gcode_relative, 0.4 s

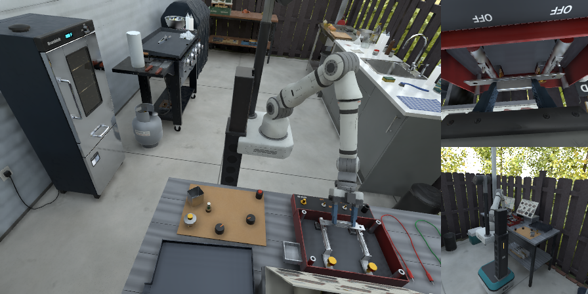R 303 -547 974, 0 -71 -71, 100 1 0, 59. Base. Camera -154 -1118 1726, -5 77 -63, 99 12 7

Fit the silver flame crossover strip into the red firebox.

G91 G1 X12.2 Y0.4 Z-7.1 A0.0 B0.0 C0.0 S49.5
